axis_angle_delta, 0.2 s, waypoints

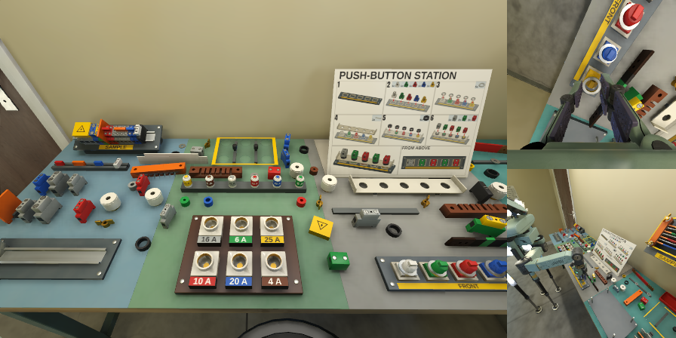R 613 -400 71, 0 1 -100, 62 78 1, 30. Base. Camera 232 31 484, 67 27 -69, 38 -93 0

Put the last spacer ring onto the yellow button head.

position: 0.0 0.1 -0.6; gripper: 2.5
base: 0.0 0.0 0.0
